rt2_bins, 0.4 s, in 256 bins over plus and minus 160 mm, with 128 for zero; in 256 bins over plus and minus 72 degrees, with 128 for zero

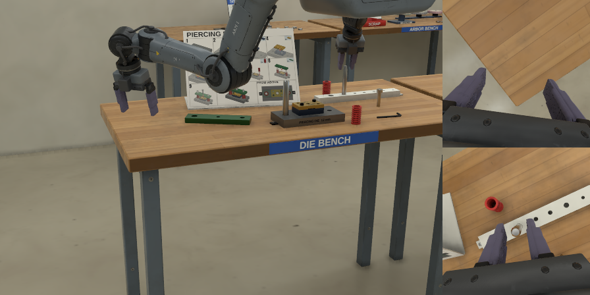R 592 -562 137, 36 -22 -90, -52 -85 0, 34. L 559 318 117, 11 -22 -97, -88 -48 1, 94. Base. Camera -956 1050 566, 78 -53 -32, -56 -83 -1

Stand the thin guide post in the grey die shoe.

0 131 126 117 128 128 128 162 128 128 128 128 128 128 0 128 128 128
